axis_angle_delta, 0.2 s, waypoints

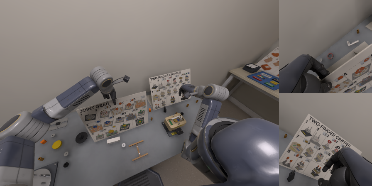R 410 -441 253, 17 -2 -99, 97 -17 17, 7, tips 15 31 124, 16 62 125, 7 44 74, -10 40 66, -22 39 59. L 500 -6 272, -26 0 -97, -97 1 26, 0, tips 16 -39 124, 23 -51 125, 8 -51 125, -11 -43 56, -22 -42 51. Base. Head -20 46. Camera 110 -29 725, 65 -24 -72, -34 -94 0

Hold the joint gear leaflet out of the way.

right position: 0.0 0.0 0.0; rotation: -0.27 0.03 -0.96 0.8; index: 0.0 0.1 0.0; middle: 0.0 0.0 -0.1; ring: 0.0 0.0 0.0; little: 0.0 0.0 0.0
left position: -1.2 0.0 4.2; rotation: -0.10 -0.99 -0.02 1.7; gripper: 0.0; thumb: 0.3 -2.5 -1.1; index: -0.2 1.1 -0.5; middle: -0.3 1.2 -0.7; ring: 0.0 0.1 0.0; little: 0.1 0.0 0.0
base: 0.0 0.0 0.0
